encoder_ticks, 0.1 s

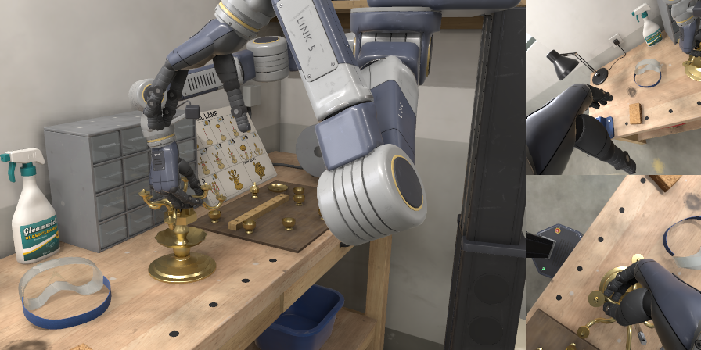R joints -17 83 -101 30 104 -90 -29, 481 48 185, -34 -62 -71, 5 74 -67, 5, tips 15 36 124, 24 56 126, 6 55 125, -10 43 56, -22 41 51. L joints -92 -66 147 124 82 -115 15, 322 374 413, 0 0 -100, -100 0 0, 96, tips 15 12 123, 21 -106 124, 4 -106 125, -13 -107 122, -28 -104 102. Torso joints 761. Base. Camera 47 1016 536, 27 -92 -28, -96 -28 0
1855,2993,895,2391,3233,1025,1722,5,15,36,124,24,56,126,6,55,125,-10,43,56,-22,41,51,999,1296,3724,3455,2978,738,2224,96,15,12,123,21,-106,124,4,-106,125,-13,-107,122,-28,-104,102,761,0,0,2048

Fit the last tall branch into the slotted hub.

1851,2987,896,2385,3230,1030,1719,0,15,46,121,23,52,124,6,49,122,-10,42,56,-21,41,52,999,1296,3723,3454,2977,738,2223,96,15,12,123,21,-106,124,4,-106,125,-13,-107,122,-28,-104,102,761,0,0,2048
